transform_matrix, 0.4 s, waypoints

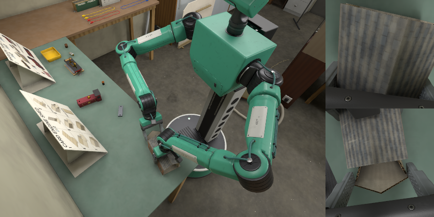R 490 62 65, 2 42 -91, 100 -7 -1, 84. L 499 180 23, 1 0 -100, 100 -5 1, 95. Base. Camera 767 484 978, -36 -48 -80, -85 53 7
right matrix: 0.067 0.998 0.021 0.490 0.906 -0.070 0.417 0.062 0.417 -0.009 -0.909 0.065; gripper: 0.084
left matrix: 0.047 0.999 0.008 0.499 0.999 -0.047 -0.001 0.180 -0.001 0.008 -1.000 0.023; gripper: 0.095
base: 0.000 0.000 0.000

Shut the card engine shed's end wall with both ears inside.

right matrix: 0.061 0.998 0.026 0.491 0.905 -0.066 0.420 0.064 0.420 -0.002 -0.907 0.067; gripper: 0.078
left matrix: 0.047 0.999 0.007 0.498 0.999 -0.047 -0.002 0.181 -0.002 0.007 -1.000 0.018
